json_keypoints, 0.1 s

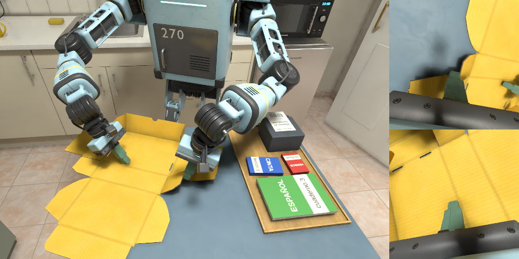R 553 -66 18, 1 50 -86, 98 -16 -8, 0. L 586 158 58, 7 -28 -96, 0 -96 28, 0. Base. Camera 1023 279 612, -74 -18 -64, -26 97 3
{"right": {"points": [551.7, -126.4, 121.7, 543.3, -64.3, 18.9, 563.0, -67.4, 17.3]}, "left": {"points": [577.8, 191.2, 173.3, 586.4, 148.0, 61.2, 586.3, 167.2, 55.6]}, "base": [0.0, 0.0, 0.000]}

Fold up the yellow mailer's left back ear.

{"right": {"points": [551.4, -124.9, 113.2, 541.9, -63.2, 10.2, 561.6, -66.3, 8.5]}, "left": {"points": [579.5, 163.7, 177.8, 587.3, 111.3, 69.7, 587.4, 129.9, 62.5]}, "base": [0.0, -0.1, 0.000]}
